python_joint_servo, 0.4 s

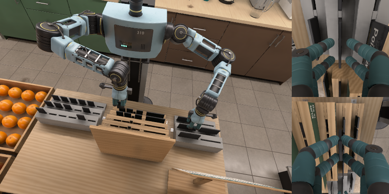R joints 109 20 -105 101 107 -80 -100, 421 -22 1063, -1 -1 -100, -100 6 1, 0, tips 19 -9 130, 19 8 131, -19 9 130, -19 -8 131. L joints 42 73 -50 106 -104 87 24, 434 375 946, 0 0 -100, 100 -7 0, 19, tips 19 18 131, 19 -18 131, -19 -18 131, -19 18 131. Torso joints 762. Base. Camera 858 76 1754, -58 3 -82, -8 99 9
right.servo_j([1.908, 0.357, -1.826, 1.760, 1.865, -1.400, -1.747])
right.gripper.move(0.000)
right.move_thumb(0.019, -0.009, 0.130)
right.move_index(0.019, 0.008, 0.131)
right.move_middle(-0.019, 0.009, 0.130)
right.move_ring(-0.019, -0.008, 0.131)
left.servo_j([0.735, 1.280, -0.868, 1.844, -1.809, 1.518, 0.419])
left.gripper.move(0.019)
left.move_thumb(0.019, 0.018, 0.131)
left.move_index(0.019, -0.018, 0.131)
left.move_middle(-0.019, -0.018, 0.131)
left.move_ring(-0.019, 0.018, 0.131)
torso.move(0.762)
base.move(0.000, 0.000, 0.000)

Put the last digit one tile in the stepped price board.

right.servo_j([1.787, 0.025, -1.831, 1.359, 1.842, -1.373, -1.802])
right.move_thumb(0.019, 0.002, 0.125)
right.move_index(0.019, -0.011, 0.121)
right.move_middle(-0.019, -0.008, 0.121)
right.move_ring(-0.019, 0.010, 0.121)
left.servo_j([0.734, 1.280, -0.868, 1.846, -1.809, 1.518, 0.421])
